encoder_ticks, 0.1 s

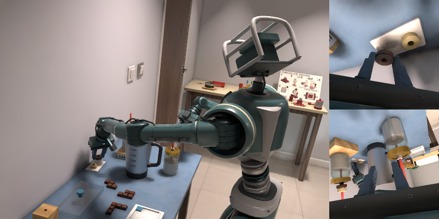R joints 26 52 -31 123 89 -65 -33, 388 -109 172, 13 76 -63, -98 19 2, 32. L joints 76 17 -93 44 84 -56 5, 675 156 43, 31 -13 -94, 40 92 1, 36. Torso joints 434. Base. Camera -213 1077 745, 48 -82 -33, -84 -53 10
2347,2642,1692,3453,3058,1308,1677,32,2915,2239,985,2544,3003,1416,2107,36,434,0,0,2048

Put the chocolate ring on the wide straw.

2347,2642,1692,3453,3058,1308,1677,32,2918,2248,985,2557,3002,1413,2109,34,434,0,0,2048
